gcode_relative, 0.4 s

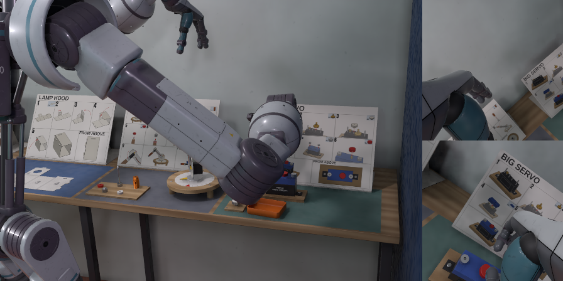R 685 -403 123, 0 0 -100, 98 19 0, 19, tips 24 30 133, 25 86 135, 8 54 93. L 636 -94 513, 0 0 -100, -100 0 0, 119, tips 21 14 152, 30 -130 154, 6 -130 154. Base. Camera -727 -1016 704, 80 51 -31, 52 -85 -5

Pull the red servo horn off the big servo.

T1 G91 G1 X-1.3 Y-6.9 Z-39.0 A0.4 B0.3 C2.0 S10.5
T1 M100 (thumb) 0.3 6.7 -1.4
T1 M100 (index) 0.4 -6.2 -2.3
T1 M100 (middle) 0.7 0.1 -2.9
